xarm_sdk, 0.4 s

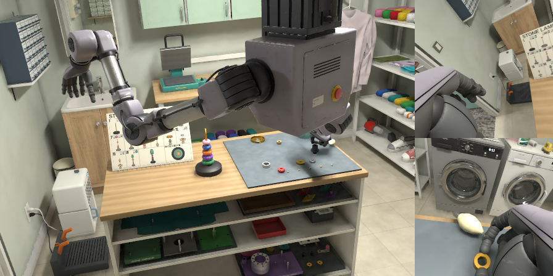R 357 -650 37, 27 -24 -93, -75 -66 -5, 9, tips 16 28 108, 22 60 110, 5 44 69, -11 40 61, -27 38 56. L 593 424 535, 0 0 -100, -100 0 0, 96, tips 15 12 123, 26 -105 124, 5 -106 125, -16 -106 122, -40 -102 103. Base. Camera -663 881 901, 72 -56 -41, -64 -77 -8
right.set_servo_cartesian([356.7, -650.4, 37.3, -176.9, -21.3, -50.1])
right.set_gripper_position(79)
right.move_thumb(15.5, 28.2, 108.0)
right.move_index(22.1, 60.4, 109.6)
right.move_middle(5.0, 43.8, 69.1)
right.move_ring(-11.4, 40.0, 61.1)
right.move_little(-27.1, 37.7, 56.1)
left.set_servo_cartesian([592.5, 424.3, 535.0, 180.0, -0.1, -90.0])
left.set_gripper_position(850)
left.move_thumb(15.0, 12.0, 123.1)
left.move_index(25.9, -105.4, 124.4)
left.move_middle(5.0, -106.2, 125.3)
left.move_ring(-16.1, -106.4, 121.7)
left.move_little(-39.7, -102.0, 103.2)
base.move(0.0, 0.0, 0.0)

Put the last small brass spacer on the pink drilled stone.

right.set_servo_cartesian([392.4, -581.5, 73.1, -172.6, -15.8, -27.5])
right.set_gripper_position(0)
right.move_thumb(15.7, 32.1, 106.8)
right.move_index(22.2, 57.3, 108.4)
right.move_middle(5.0, 43.8, 66.9)
right.move_ring(-11.4, 41.1, 59.9)
right.move_little(-27.1, 38.7, 53.9)
left.set_servo_cartesian([592.6, 424.5, 534.9, 180.0, 0.0, -90.0])
base.move(0.1, 0.1, 0.0)
